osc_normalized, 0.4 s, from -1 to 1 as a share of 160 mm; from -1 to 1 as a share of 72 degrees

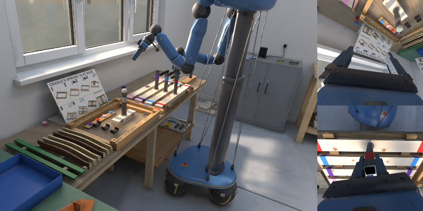R 343 45 173, 0 0 -100, -45 90 0, 30. L 386 475 401, 44 38 -82, -65 76 0, 94. Base. Camera -824 1576 790, 60 -68 -41, -73 -68 7

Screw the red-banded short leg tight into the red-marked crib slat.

[0.001, -0.005, -0.004, 0.000, 0.000, -0.676, 1.00, 0.000, 0.000, 0.000, 0.000, 0.000, 0.000, -1.00, 0.000, 0.000, 0.000]
